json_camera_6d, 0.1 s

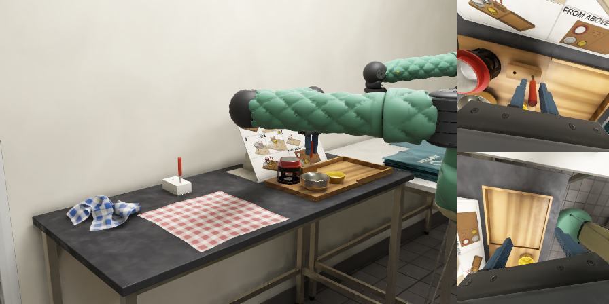R 554 -97 1873, 0 97 25, 89 11 -45, 86. L 320 -3 1868, 1 97 25, 75 -17 64, 26. Base. Camera 583, -1 -97 -25
{"right": {"position": [0.554, -0.097, 1.873], "rotation": [0.464, -0.224, 0.857, 0.886, 0.112, -0.450], "gripper": 0.086}, "left": {"position": [0.320, -0.003, 1.868], "rotation": [-0.658, -0.185, 0.730, 0.753, -0.171, 0.635], "gripper": 0.026}, "base": [0.000, 0.000, 0.000]}

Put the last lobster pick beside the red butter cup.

{"right": {"position": [0.554, -0.097, 1.873], "rotation": [0.465, -0.223, 0.857, 0.885, 0.113, -0.451], "gripper": 0.086}, "left": {"position": [0.320, -0.010, 1.866], "rotation": [-0.658, -0.187, 0.730, 0.753, -0.173, 0.635], "gripper": 0.026}, "base": [0.000, 0.000, 0.000]}
